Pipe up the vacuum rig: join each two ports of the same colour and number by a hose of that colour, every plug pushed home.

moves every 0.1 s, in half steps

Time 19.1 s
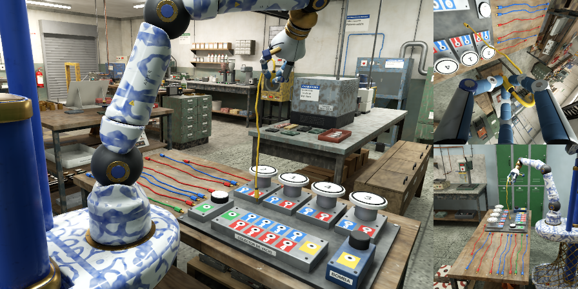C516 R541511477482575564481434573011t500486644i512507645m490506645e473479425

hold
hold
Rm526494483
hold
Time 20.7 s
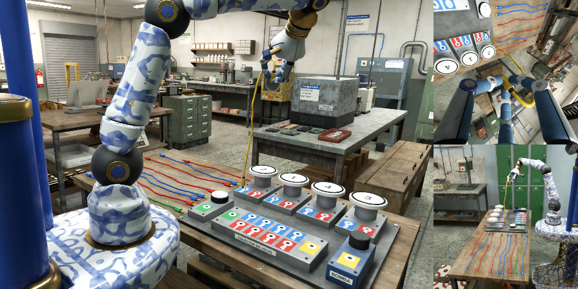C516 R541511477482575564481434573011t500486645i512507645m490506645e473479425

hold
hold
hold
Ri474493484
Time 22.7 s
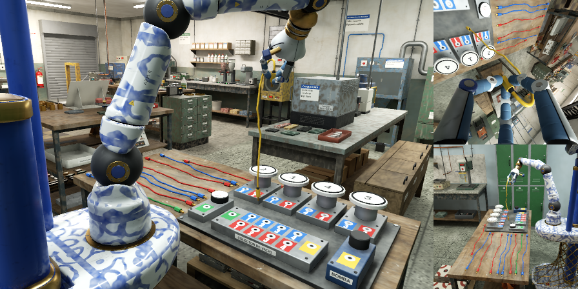C516 R541511477482575564481434573011t500485645i512507645m490506645e473479425

hold
hold
hold
hold
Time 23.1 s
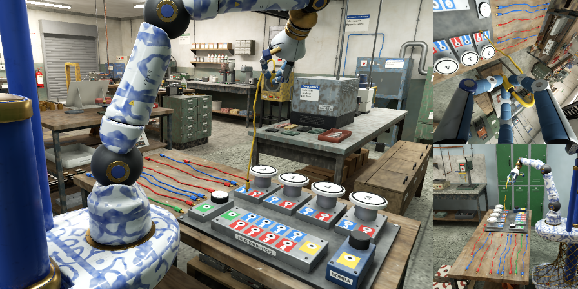C516 R541511477482575564481434573011t500485645i512507645m490506645e473479425

hold
hold
hold
hold
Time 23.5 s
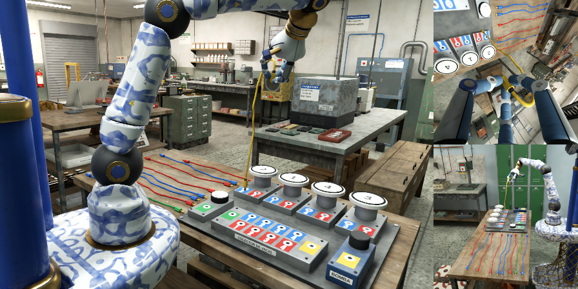C516 R541511477482575564481434573011t500485645i512507645m490506645e473479425

hold
hold
hold
hold
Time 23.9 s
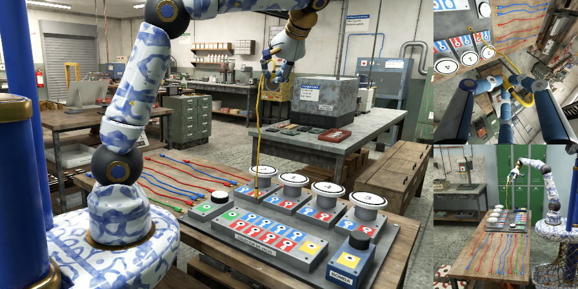C516 R541511477482575564481434573011t500485645i512507645m490506645e473479425

hold
hold
hold
hold
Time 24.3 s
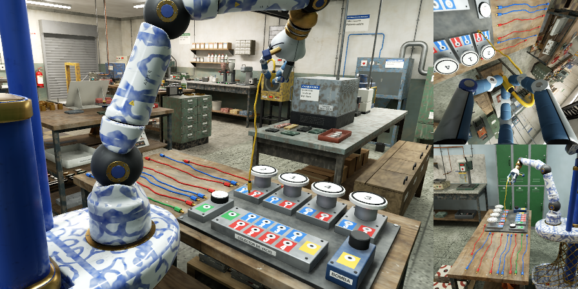C516 R541511477482575564481434573011t500485645i512507645m490506645e473479425

hold
hold
hold
hold
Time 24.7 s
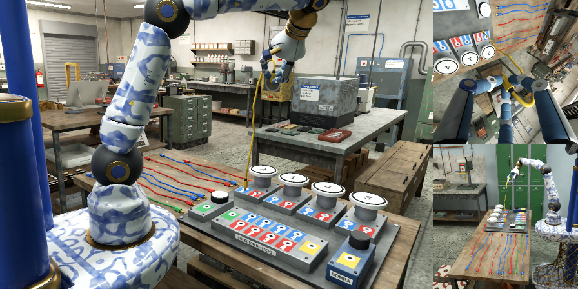C516 R541511477482575564481434573011t500485645i512507645m490506645e473479425

hold
hold
hold
hold
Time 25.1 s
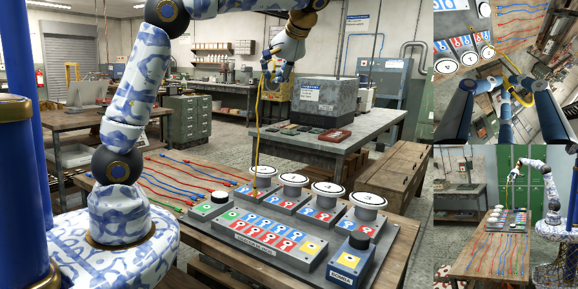C516 R541511477482575564481434573011t500485645i512507645m490506645e473479425

hold
hold
hold
hold
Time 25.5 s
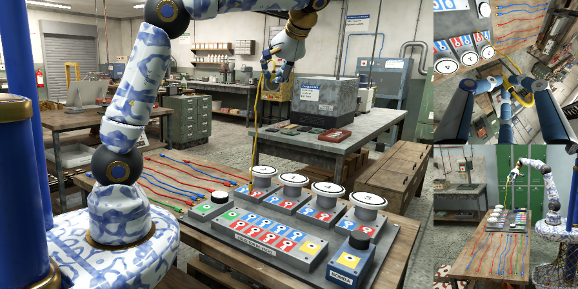C516 R541511477482575564481434573011t500485645i512507645m490506645e473479425

hold
hold
hold
hold
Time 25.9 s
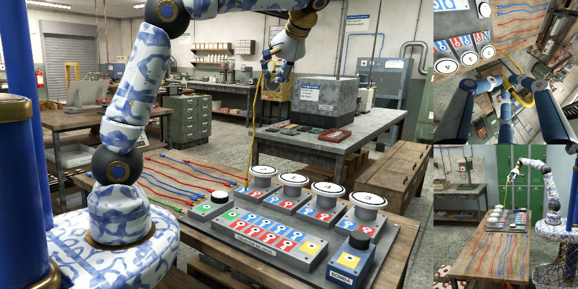C516 R541511477482575564481434573011t500485645i512507645m490506645e473479425

hold
hold
hold
hold
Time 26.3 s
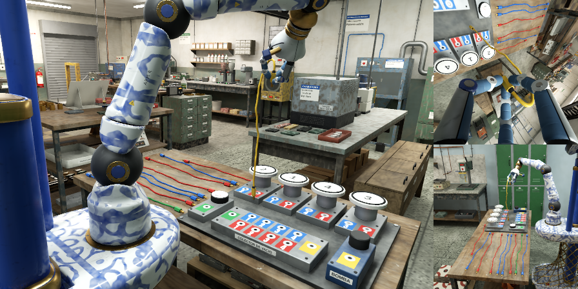C516 R541511477482575564481434573011t500485645i512507645m490506645e473479425

hold
R498500500
R494500499
R492500497
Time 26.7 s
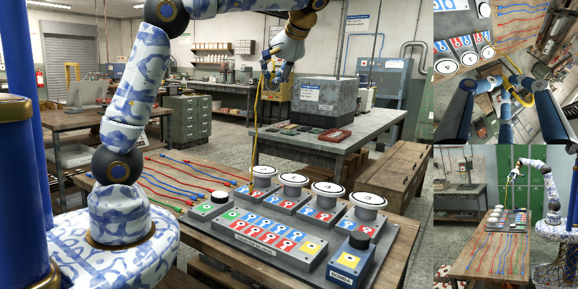C516 R540512477482575564481434573011t500485645i512507645m490506645e472479424

R490498496
R490498496
R490498496
R490500496
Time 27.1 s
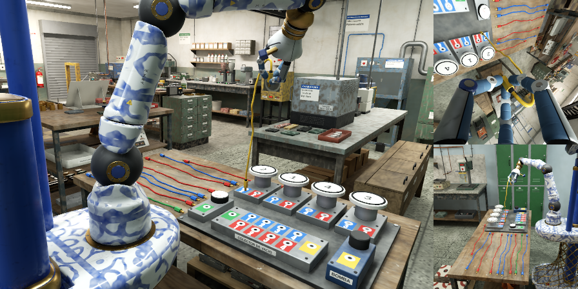C516 R538511476482575564481434573011t500485645i512507645m490506645e470478424

R490500496
R490500498
R490498498
R490498496
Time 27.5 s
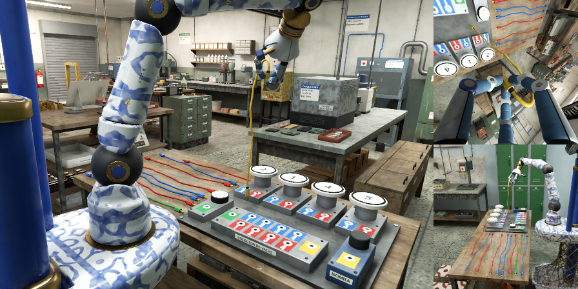C516 R536512475482575564481434573011t500485645i512507645m490506645e468478423

R490500496
R492500497
R494500499
hold
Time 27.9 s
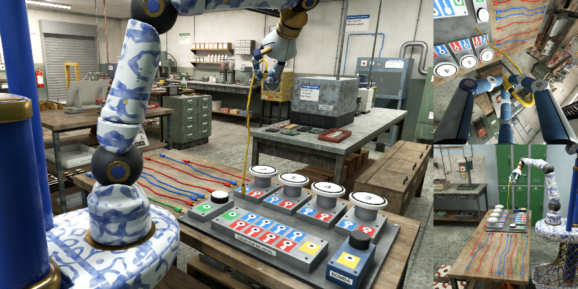C516 R535512475482575564481434573011t500485645i512507645m490506645e466477423

hold
R500498500
hold
hold
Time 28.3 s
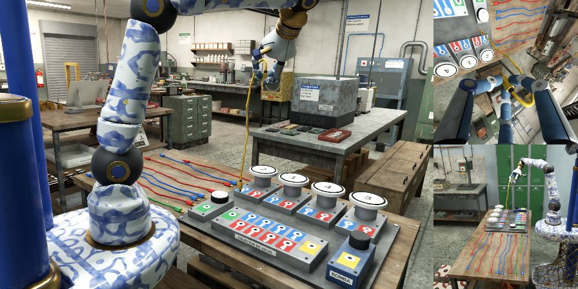C516 R534512475482575564481434573011t500485645i512507645m490506645e466477423

hold
hold
hold
R500508500
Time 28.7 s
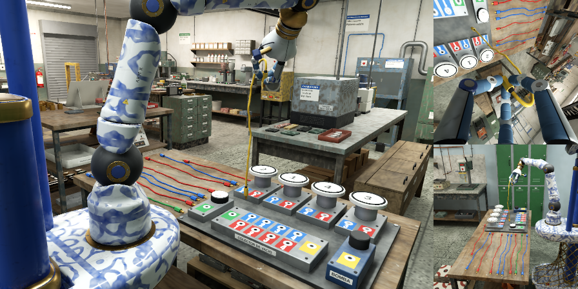C516 R534512475482575564481434573011t500485645i512507645m490506645e466477423

R500522498
R505542495
R511558492
R523578482
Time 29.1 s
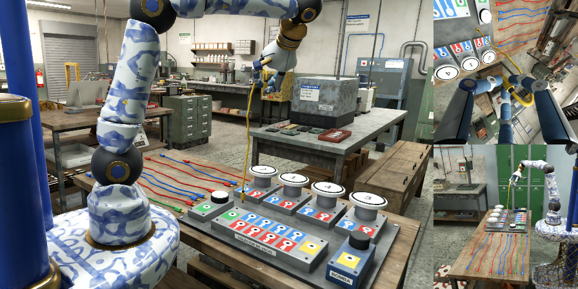C516 R535520474482575564481434572011t500485645i512507645m490506645e466477423

R536590467t500504498i472492481m528492480
R547592447t500506498i470490479m531491478e543516507
R554588432t500508496i468489475m533490475
R555582424500502498500t500507497
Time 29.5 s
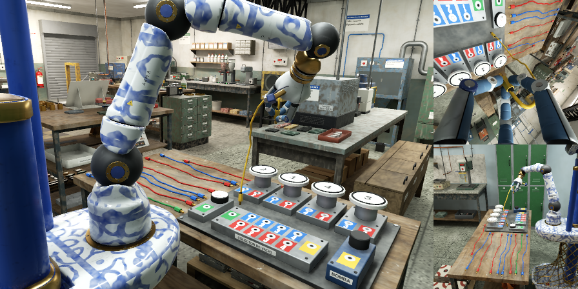C516 R544539464482575564481433572010t500486644i512507645m490506645e475480423

R554580420i469490478m531491478
R554578418i470491480m530492479
R554578418m531492478
R554580420500502498500i470491479m531491477
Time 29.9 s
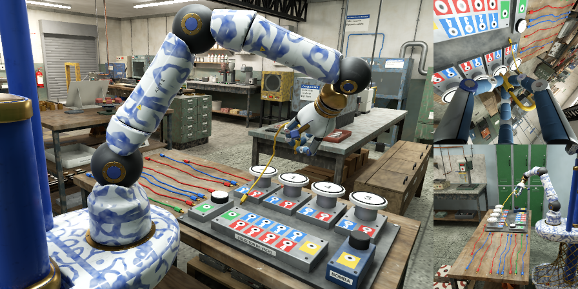C516 R556555447483574564481433572010t500486644i512507645m490506645e490487421

R554580420i469490478m532491477
R554582420498502498500
R552584419t500506497i469491478m531492477
R551584423498504500500
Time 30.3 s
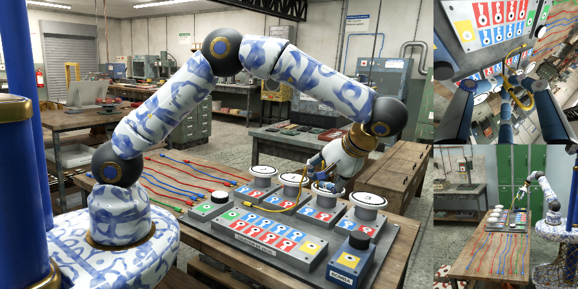C516 R567573430484575565481433572010t500486644i512507645m490506645e504499414

R551584423
R548584429500504500500m531492478e557582463
R545580436t500505498
R536570451
